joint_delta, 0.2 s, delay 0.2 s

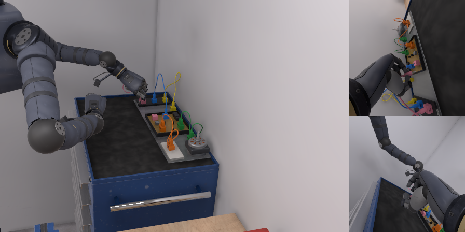R joints -47 54 -1 130 -23 22 54, 310 -163 123, 46 58 -67, 41 53 74, 8, tips 18 30 106, 18 64 108, 6 44 74, -10 40 66, -21 39 59. L joints 56 7 -75 79 43 -41 -36, 579 -154 93, 61 -8 -79, 10 99 -2, 0, tips 18 -35 106, 19 -56 108, 6 -45 63, -10 -43 55, -22 -42 51. Torso joints 895. Base. Camera -522 -1375 841, 65 61 -45, 70 -71 6

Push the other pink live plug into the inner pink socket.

R500499500500500501500501t500500500i500500500m500500500r500500500l500500500 L441441498431274649493501t502482489i504518488m500500500r500500500l500500500 B500500500
